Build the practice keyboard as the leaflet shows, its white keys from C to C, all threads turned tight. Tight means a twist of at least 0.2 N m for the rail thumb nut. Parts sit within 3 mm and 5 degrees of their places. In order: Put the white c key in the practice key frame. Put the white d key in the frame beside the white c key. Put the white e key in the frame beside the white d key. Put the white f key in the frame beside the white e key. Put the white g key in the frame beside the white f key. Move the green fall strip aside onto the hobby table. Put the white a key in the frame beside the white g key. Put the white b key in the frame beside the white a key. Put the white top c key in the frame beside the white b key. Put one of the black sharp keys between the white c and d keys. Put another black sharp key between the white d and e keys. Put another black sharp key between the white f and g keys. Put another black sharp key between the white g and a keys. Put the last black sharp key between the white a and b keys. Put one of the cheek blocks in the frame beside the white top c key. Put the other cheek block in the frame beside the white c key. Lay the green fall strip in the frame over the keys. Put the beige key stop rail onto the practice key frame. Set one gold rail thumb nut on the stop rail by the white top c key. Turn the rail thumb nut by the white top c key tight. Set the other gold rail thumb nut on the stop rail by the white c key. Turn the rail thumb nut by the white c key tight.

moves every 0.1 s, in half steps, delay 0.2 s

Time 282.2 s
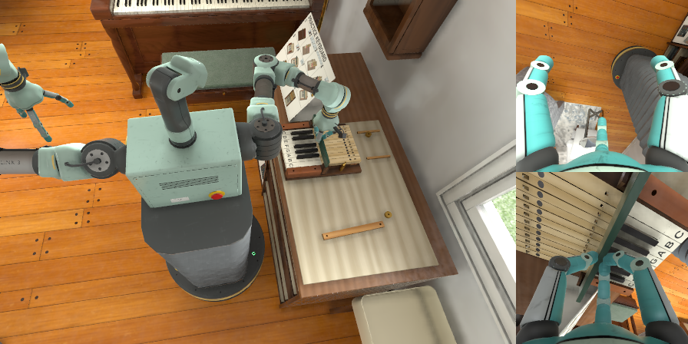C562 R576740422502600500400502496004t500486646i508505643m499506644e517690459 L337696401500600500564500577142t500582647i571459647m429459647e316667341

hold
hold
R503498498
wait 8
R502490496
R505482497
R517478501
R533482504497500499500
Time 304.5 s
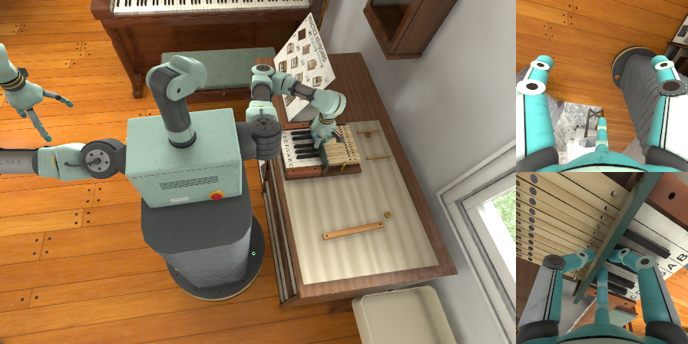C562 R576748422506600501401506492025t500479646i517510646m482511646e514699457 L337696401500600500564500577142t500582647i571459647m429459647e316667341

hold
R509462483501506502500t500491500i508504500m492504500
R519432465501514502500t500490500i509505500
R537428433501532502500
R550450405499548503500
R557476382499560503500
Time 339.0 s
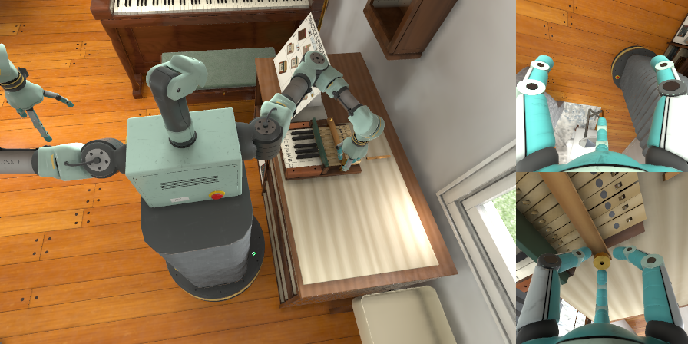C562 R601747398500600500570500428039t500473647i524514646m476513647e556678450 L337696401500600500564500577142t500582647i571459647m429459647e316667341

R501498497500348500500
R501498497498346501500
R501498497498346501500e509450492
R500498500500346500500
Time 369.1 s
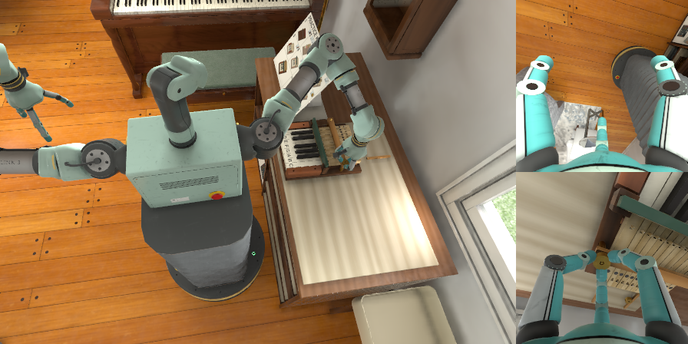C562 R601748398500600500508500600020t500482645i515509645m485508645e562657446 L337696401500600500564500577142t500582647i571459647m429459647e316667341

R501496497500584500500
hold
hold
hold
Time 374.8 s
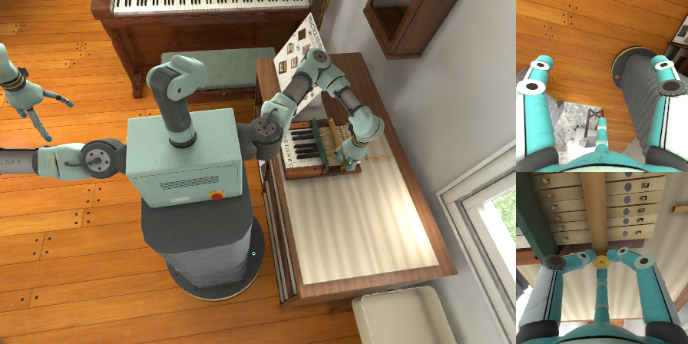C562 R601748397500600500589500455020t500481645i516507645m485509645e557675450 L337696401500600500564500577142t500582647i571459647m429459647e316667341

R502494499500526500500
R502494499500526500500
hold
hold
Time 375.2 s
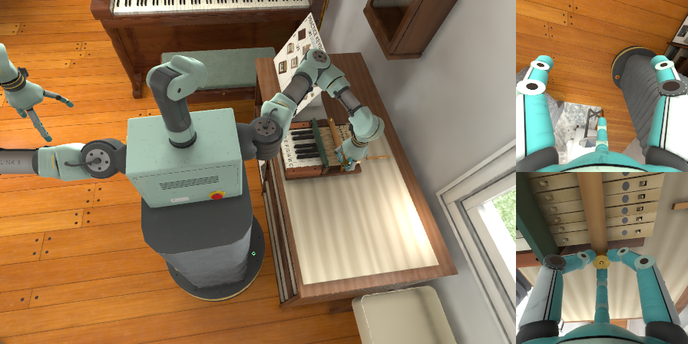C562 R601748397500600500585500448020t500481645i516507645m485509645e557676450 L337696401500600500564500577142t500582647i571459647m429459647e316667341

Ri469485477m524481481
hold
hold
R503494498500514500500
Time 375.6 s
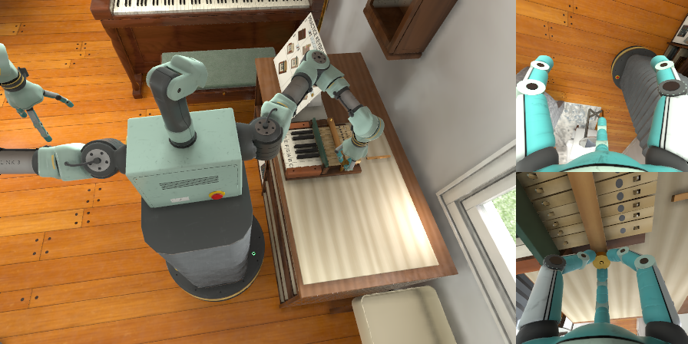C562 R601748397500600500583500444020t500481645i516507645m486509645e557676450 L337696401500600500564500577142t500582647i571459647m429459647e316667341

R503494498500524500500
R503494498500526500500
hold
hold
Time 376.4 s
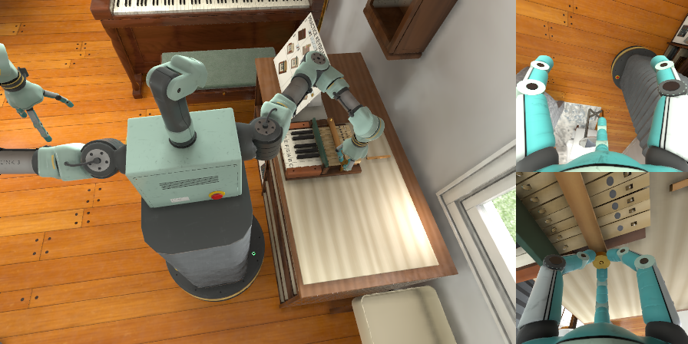C562 R601748397500600500576500435020t500481645i516507645m485508645e557677450 L337696401500600500564500577142t500582647i571459647m429459647e316667341

R502494499t500501500i500499500m501500500
Rt500499500i501501500m499501500
Rt500498500i502501500m498501500
Rt500497499i502502499m497501499
Rt500496500i505504500m495503500
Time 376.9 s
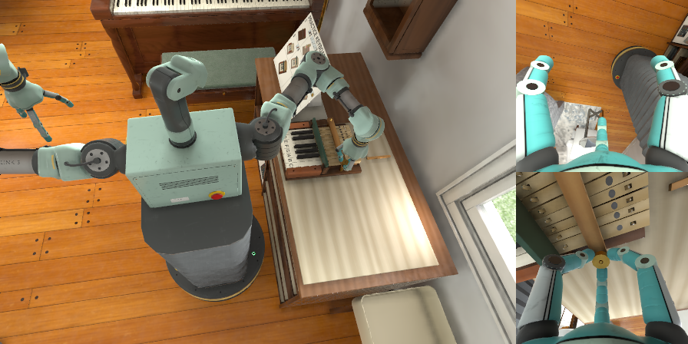C562 R601747397500600500575500434024t500478646i518507646m484509646e557677450 L337696401500600500564500577142t500582647i571459647m429459647e316667341

Rt500495500i505505501m494503501
Rt500497501m495503501
Rm497502501
hold
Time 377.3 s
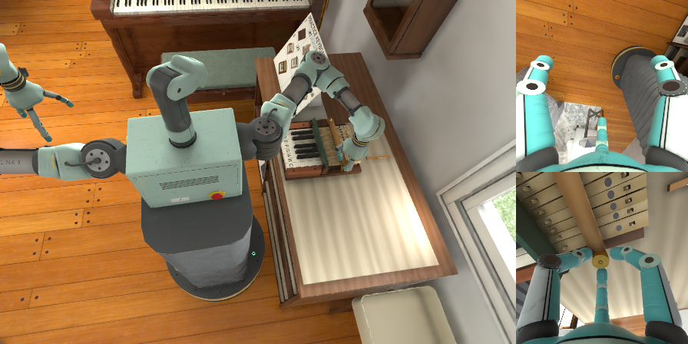C562 R601747397500600500575500434034t500474646i522511646m479512645e557677450 L337696401500600500564500577142t500582647i571459647m429459647e316667341

Ri501501500
hold
R500498500
hold
R500496500
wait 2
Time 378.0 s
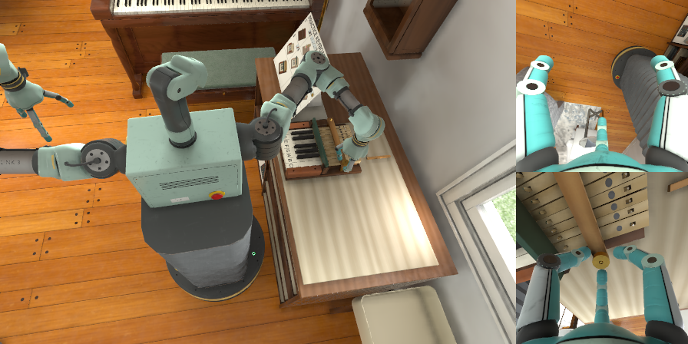C562 R601747398500600500575500434039t500472647i524514646m476514646e557677450 L337696401500600500564500577142t500582647i571459647m429459647e316667341

hold
hold
hold
R499500498
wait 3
R508466505500492500500
R514436515500480500500e496442505 Le500498504
R522430524500456500500e493428504
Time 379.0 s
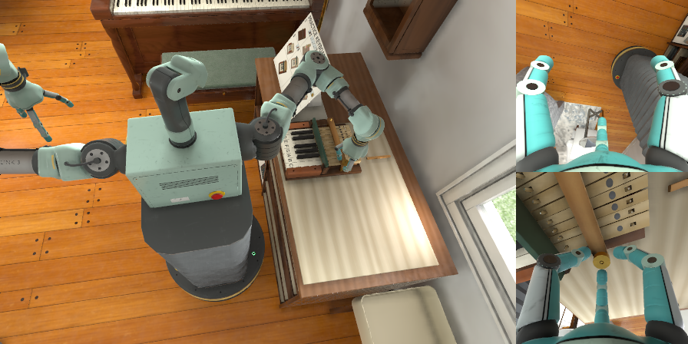C562 R601747398500600500575500434039t500472647i524514646m476514646e557677450 L337696401500600500564500577142t500582647i571459647m429459647e316667341

R525448529500434500500
R530472534500416500500
R535488539500406500500
R538494543500404500500
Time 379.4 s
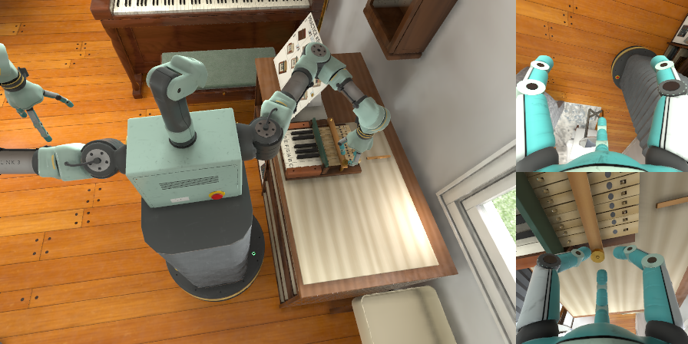C562 R603739401500600500586500449039t500472647i524514646m476514646e556668450 L337696401500600500564500577142t500582647i571459647m429459647e316667341

R540498546500404500500
R540498546500404500500e502470496
R538498547500404500500e506464491
R538498547500402500500e508464490
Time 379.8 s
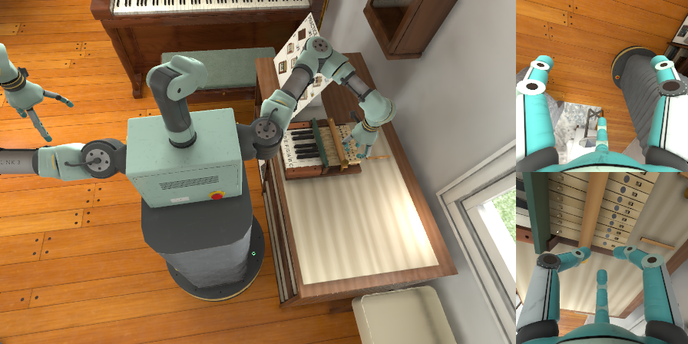C562 R609737407500600500600500497039t500472647i524514646m476514646e556663450 L337696401500600500564500577142t500582647i571459647m429459647e316667341

R538498547500402500500e510470489
R540500546502402499500
R540502546502404499500
R540508546500404500500
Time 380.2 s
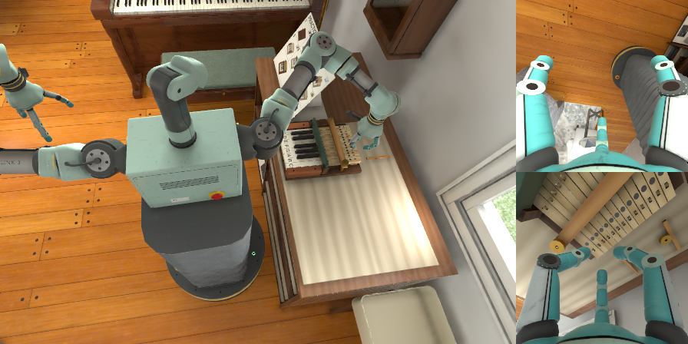C562 R615737415500600499588500547039t500472647i524514646m476514646e558658448 L337696401500600500564500577142t500582647i571459647m429459647e316667341

R538512547500404500500
R538516547500402500500
R538522547500402500500e526492482
R540526546500404500500
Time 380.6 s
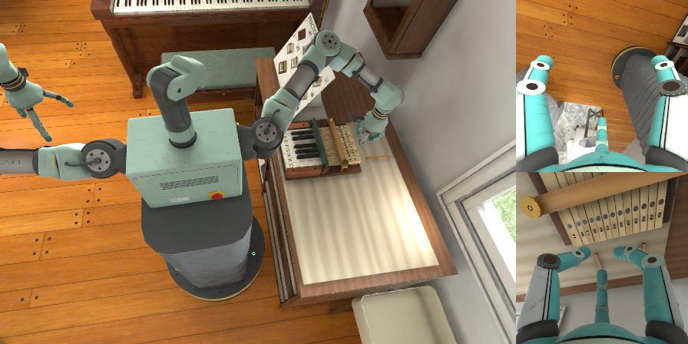C562 R621738422500600500553500585039t500472647i524514646m476514646e560655446 L337696401500600500564500577142t500582647i571459647m429459647e316667341

R542530550502404499500
R542532550502404499500
R543534551502404499500
R541532548500404500500
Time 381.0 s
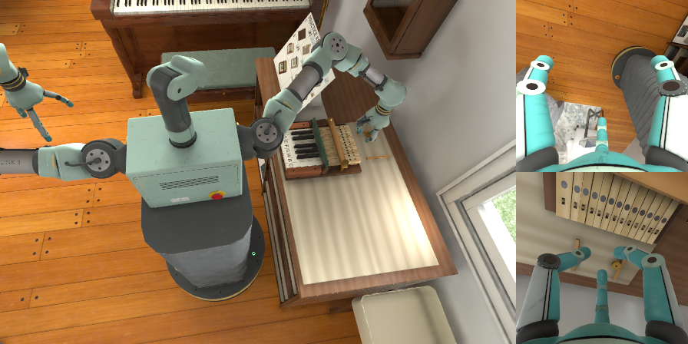C562 R627743430500600499503501600039t500472647i524514646m476514646e565655443 L337696401500600500564500577142t500582647i571459647m429459647e316667341

R537530546500404500500
R535528542502402499500
R534526540502404499500
R533524539502410499500
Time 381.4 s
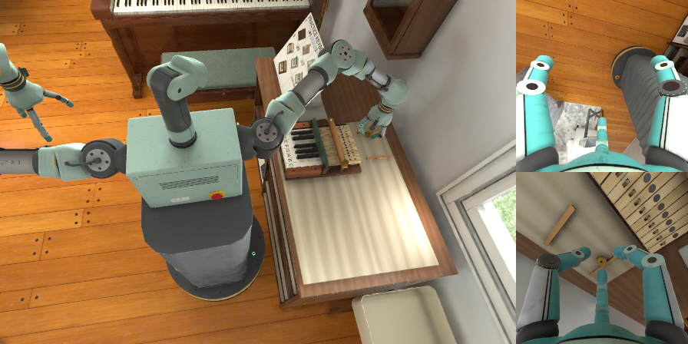C562 R634749438500600499447500585039t500472647i524514646m476514646e572659438 L337696401500600500564500577142t500582647i571459647m429459647e316667341

R531522535502420499500
R524516528502438499500
R517512520502456499500
R509504511
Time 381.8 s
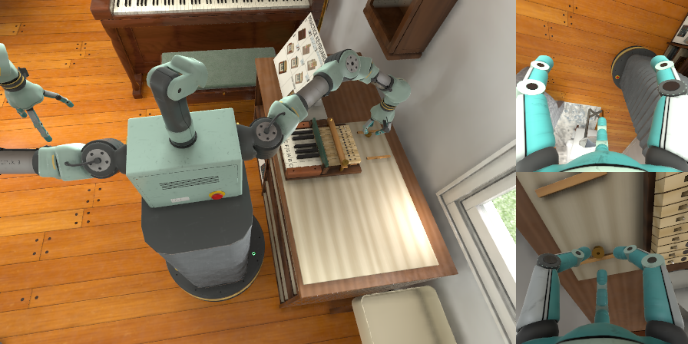C562 R639753444500600500416500555039t500472647i524514646m476514646e577663435 L337696401500600500564500577142t500582647i571459647m429459647e316667341

hold
R502498499499496498500
hold
hold
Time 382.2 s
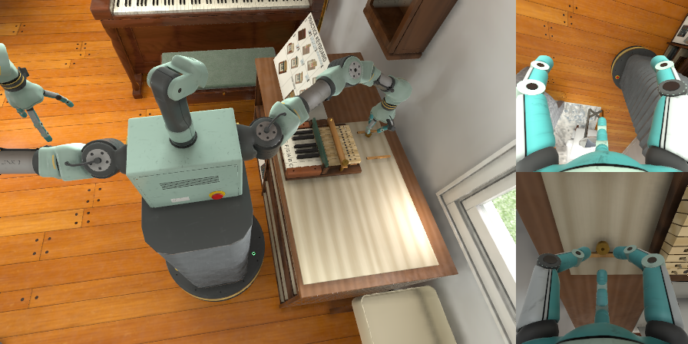C562 R641754447500600500408500538039t500472647i524514646m476514646e579666433 L337696401500600500564500577142t500582647i571459647m429459647e316667341

R499496498500500500500
hold
R499496498
hold
hold
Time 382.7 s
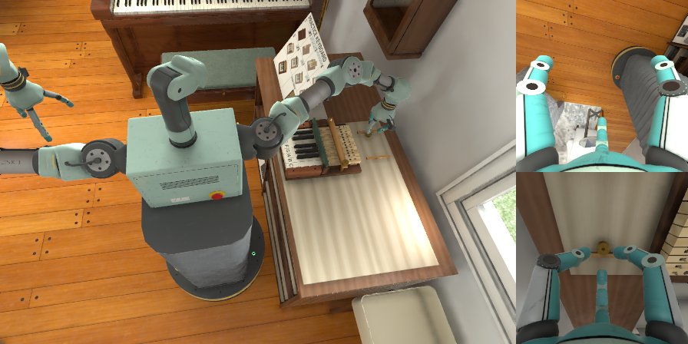C562 R641754447500600500407500537039t500472647i524514646m476514646e579666433 L337696401500600500564500577142t500582647i571459647m429459647e316667341

hold
hold
R497498499
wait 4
R500514496
R499530494e506518494
R498540492
R499540494
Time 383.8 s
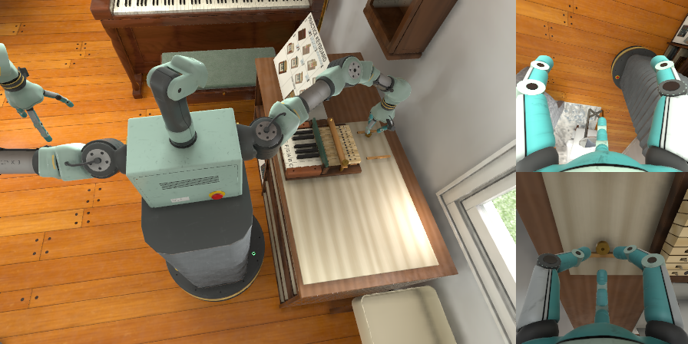C562 R641755447500600500407500537039t500472647i524514646m476514646e579666433 L337696401500600500564500577142t500582647i571459647m429459647e316667341

R499534494
R500526496
R501516490
R500506484
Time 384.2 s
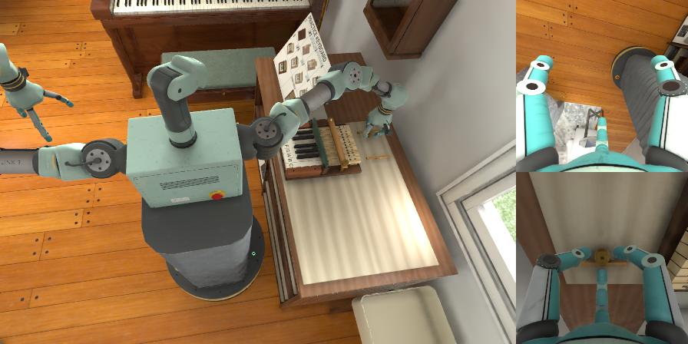C562 R641762446500600500407500537039t500472647i524514646m476514646e580670432 L337696401500600500564500577142t500582647i571459647m429459647e316667341

R502500476
R502498473m499500500
R504498472
R502498473
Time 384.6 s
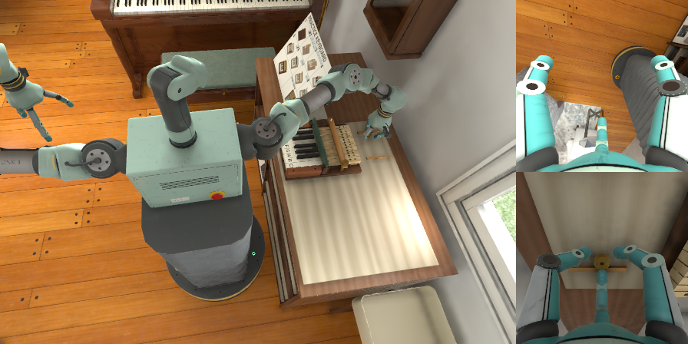C562 R641764444500600500407500537040t500472647i524514646m476514647e580671432 L337696401500600500564500577142t500582647i571459647m429459647e316667341

R502498473
R503498475m501500500
R501496483
R500492496
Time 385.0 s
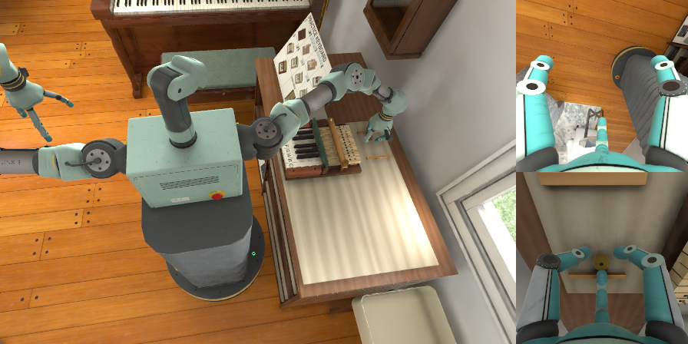C562 R641764440500600500407500537040t500472647i524514646m475514646e581670431 L337696401500600500564500577142t500582647i571459647m429459647e316667341

R498492504
R498490508
hold
hold
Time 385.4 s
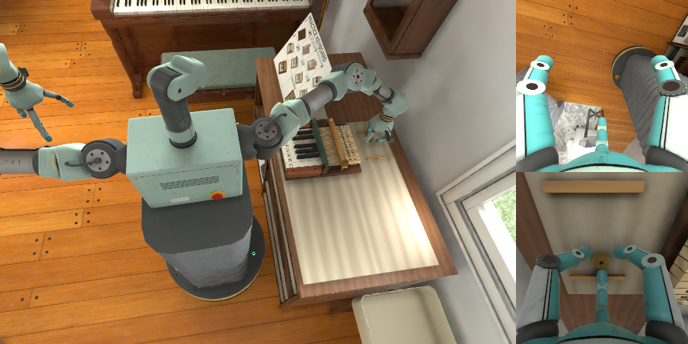C562 R642763439500600500407500537040t500472647i524514646m476514647e581669431 L337696401500600500564500577142t500582647i571459647m429459647e316667341

hold
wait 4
R500502500
R501508502
R501512502
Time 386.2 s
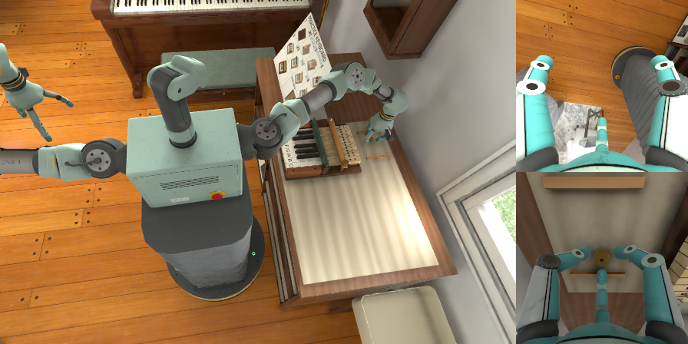C562 R642763440500600500407500537040t500472647i524514646m476514646e581669431 L337696401500600500564500577142t500582647i571459647m429459647e316667341

R500514500
hold
R499504498
hold
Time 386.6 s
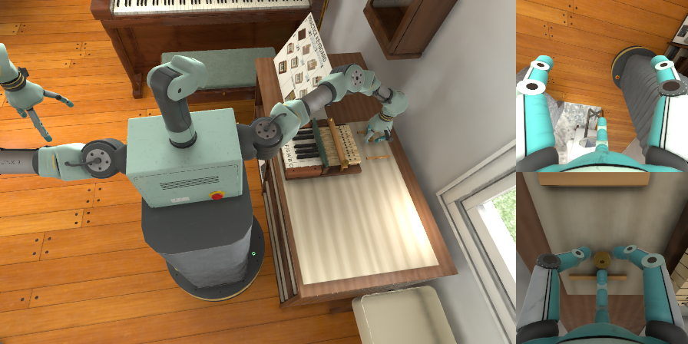C562 R642765440500600500407500537040t500472647i524514646m476514646e581671431 L337696401500600500564500577142t500582647i571459647m429459647e316667341

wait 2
Rt500508500i493496500m507496500
Rt500512500i490495500m510494500
Rt500504500i497499500m503498500
Rt500508497i490494496m510494496
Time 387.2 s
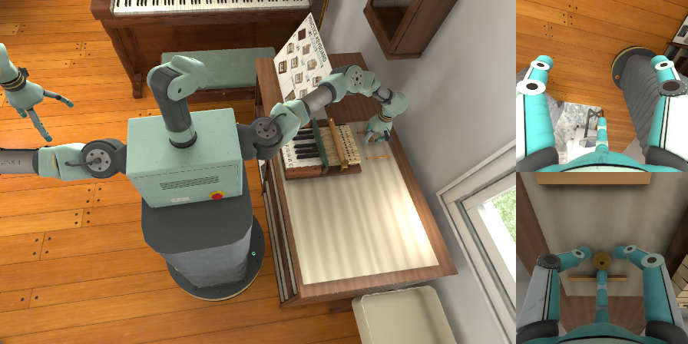C562 R642765440500600500407500537032t500477647i521512647m479512647e582672430 L337696401500600500564500577142t500582647i571459647m429459647e316667341

Rt500515492i482489489m519489488
Rt500517492i479488488m522487487
R499492498t500516492
R499486498t500516492i479489488
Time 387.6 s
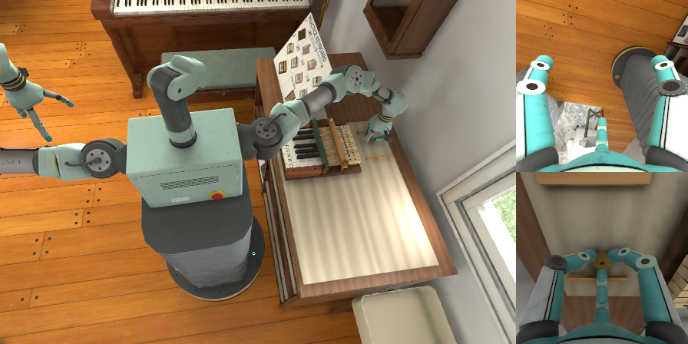C562 R642765440500600500407500537021t500482646i516509645m484510646e582672430 L337696401500600500564500577142t500582647i571459647m429459647e316667341

R499464498
R499432498
R499404498
R499384498
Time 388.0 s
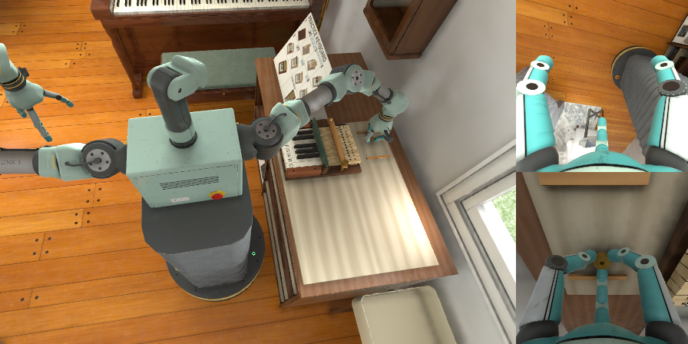C562 R642763440500600500407500537020t500482646i516509645m484509645e581668431 L338696401500600500564500577142t500582647i571459647m429459647e316667341

R498378497
R498376497
R499396498t500518490i477488486m522486486e486432497
R499430498t500521488i475487483m525485483e492456495
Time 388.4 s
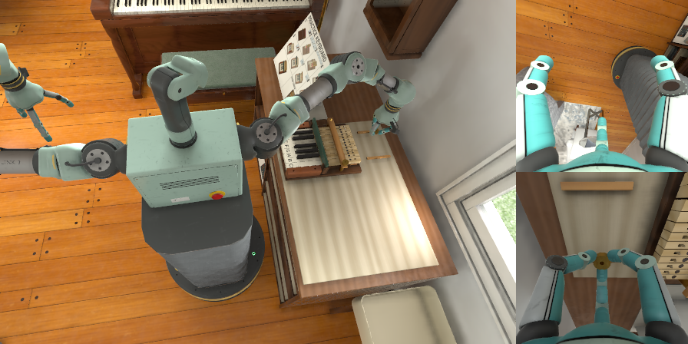C562 R642749441500600500407500537020t500482646i516509645m484509645e579659432 L337696401500600500564500577142t500582647i571459647m429459647e316667341

Rt500516492i480490489m520488489
Rm520488488
Ri480489488
hold
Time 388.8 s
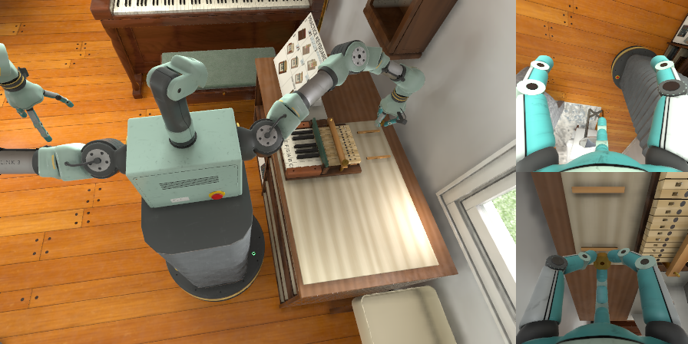C562 R642736441500600500407500537020t500483645i516509645m484509645e577650432 L337696401500600500564500577142t500582647i571459647m429459647e316667341

hold
R480496502500472500500
R460496508500442500500
R443496511500418500500
R437496512500408500500
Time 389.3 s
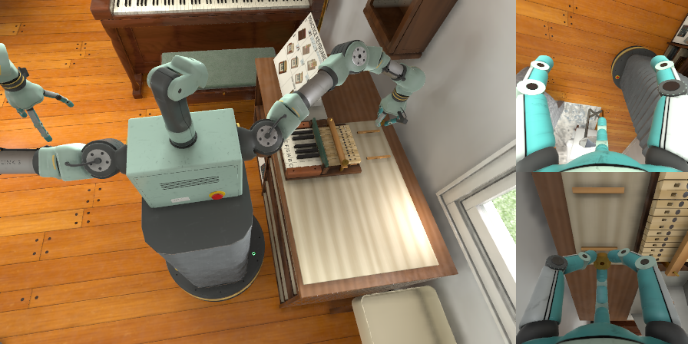C562 R641736441500600500407500536020t500483645i515509645m484509646e577650432 L337696401500600500564500577142t500582647i571459647m429459647e316667341

R433496513500406500500t500518491i478487486m524486485
R429496515500406500500t500520489i475485483m526485482
R426498517500406500500t500522487i473484480m529483479
R428498516500404500500m528484480
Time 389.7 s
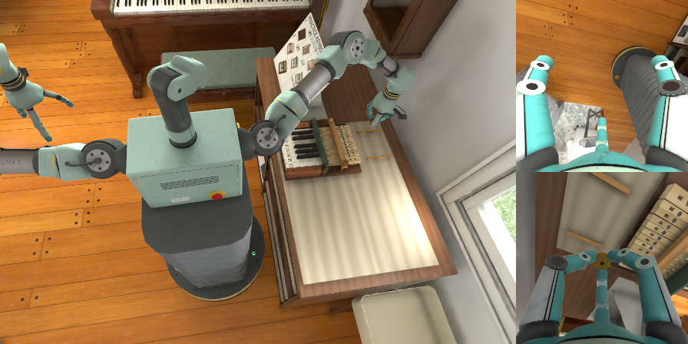C562 R633735443500600500400500491020t500483645i515509645m484509646e572642433 L337696401500600500564500577142t500582647i571459647m429459647e316667341

R429496517500404500500e480446486
R429496515498404501500m528483480
R430496516498406501500
R432498515500406500500
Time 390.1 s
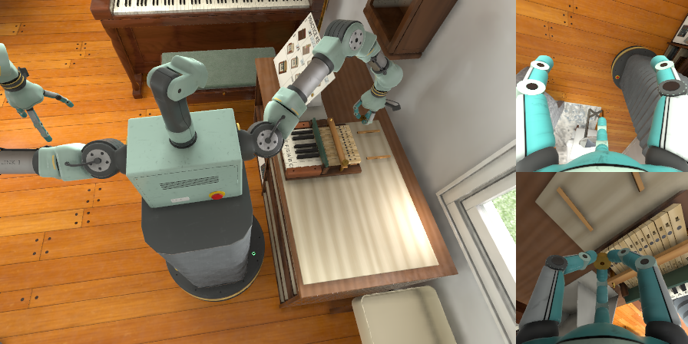C562 R621736446500600500418500443020t500483645i516509645m484509645e568633432 L337696401500600500564500577142t500582647i571459647m429459647e316667341

R432498515501406502500t500523487i472484480m529483479
R432496515501404502500
R430496516501404502500
R432496515500406500500
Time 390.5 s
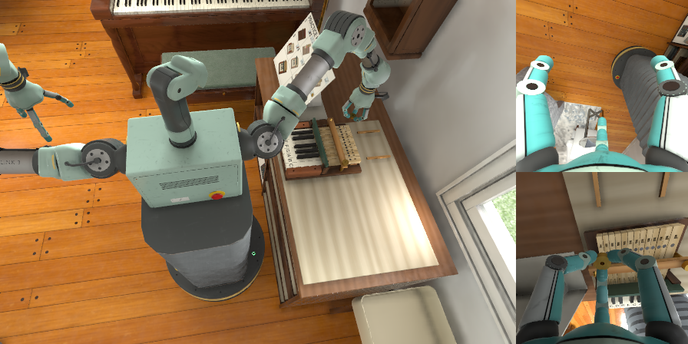C562 R609736449500600500462500408020t500483645i516509645m484509645e566625428 L337696401500600500564500577142t500582647i571459647m429459647e316667341

R434500514500406500500
R440506513500410500500
R451526511500428500500
R465542507500452500500
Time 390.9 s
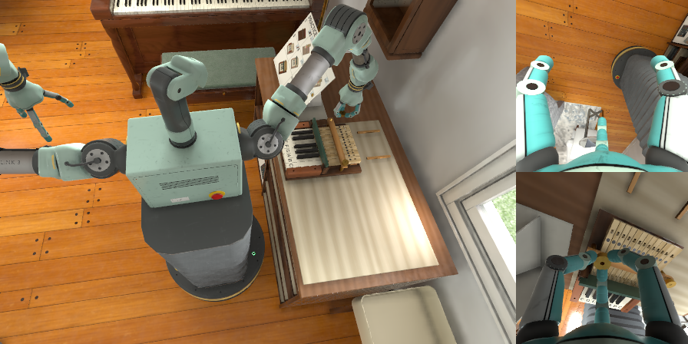C562 R600736451500600500506500400020t500483645i516509645m484510645e564621427 L337696401500600500564500577142t500582647i571459647m429459647e316667341

R479540503
R491526501501490502500t500517491i478488486m522486485
Rt500515492i480489488m520487487
hold
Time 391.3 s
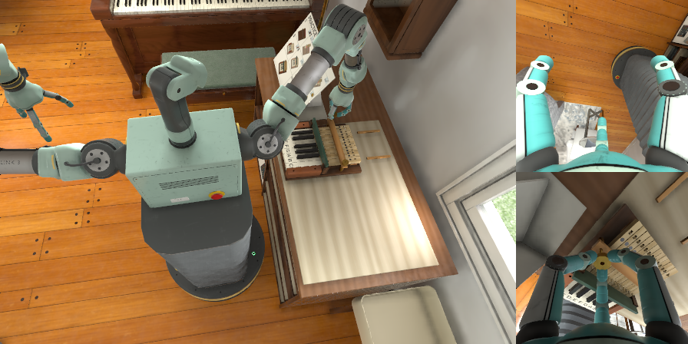C562 R593741453500600500538500408020t500483645i516509645m484510645e565623428 L337696401500600500564500577142t500582647i571459647m429459647e316667341

hold
R499496498
hold
hold
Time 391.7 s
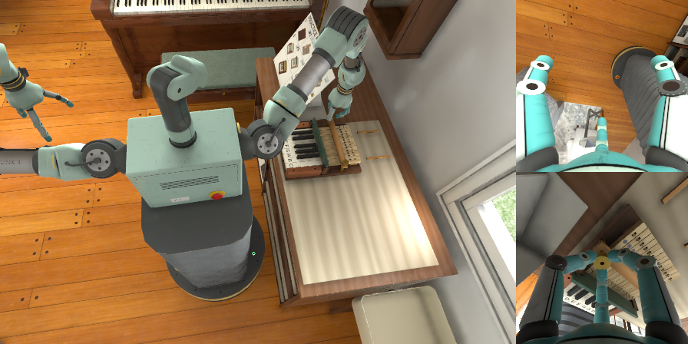C562 R593742453500600500539500408020t500482645i516509645m484509646e566624427 L337696401500600500564500577142t500582647i571459647m429459647e316667341

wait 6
R499504498
R498508497499500498500
R498512497
R500510496
R501510497
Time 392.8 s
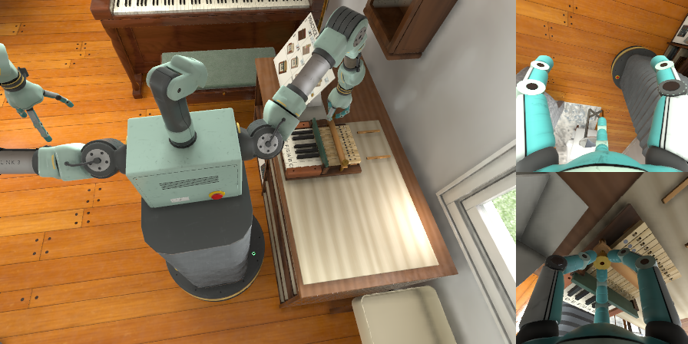C562 R593743453500600500539500408020t500482645i516509645m484509646e566624428 L337696401500600500564500577142t500582647i571459647m429459647e316667341

R501508497
R501506497
hold
hold
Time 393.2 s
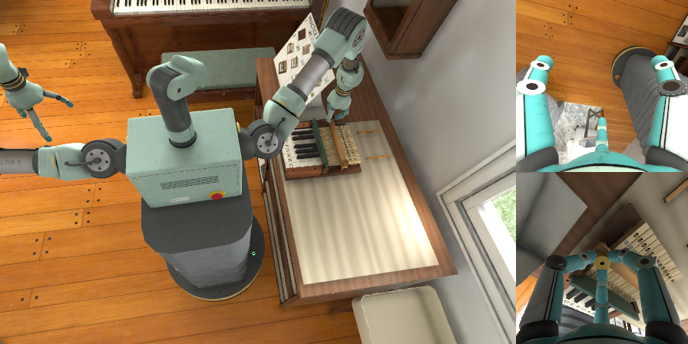C562 R593745453500600500539499408020t500482645i516509645m484509646e566625429 L337696401500600500564500577142t500582647i571459647m429459647e316667341

hold
R499500498
R499504498
R501506497t500516492i479488487m521487486
R502508499
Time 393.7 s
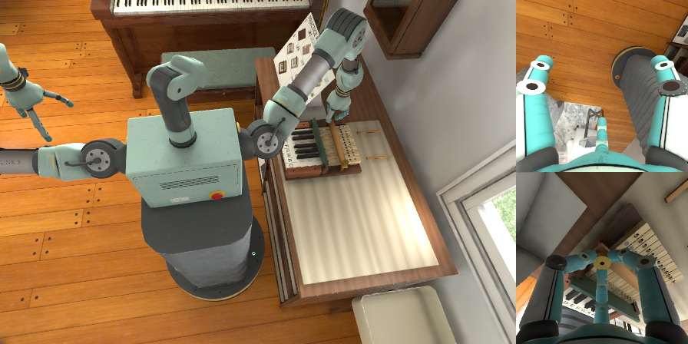C562 R593745453500600500539500408020t500482645i516509645m484509646e566626429 L337696401500600500564500577142t500582647i571459647m429459647e316667341

hold
hold
Rt500519490i476487485m524485484
Rt500521489i474485482m527484481
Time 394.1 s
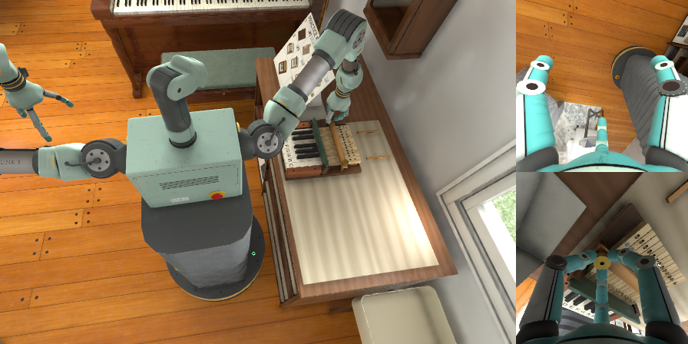C562 R593747453500600500539499408020t500482645i516509645m484509645e567627429 L337696401500600500564500577142t500582647i571459647m429459647e316667341

Rt500523487i471484479m530483478
hold
R499500498500506500500m529482478
R501500497502546499500i472484480m529482479
R501498497502592499500
R501498497500630500500
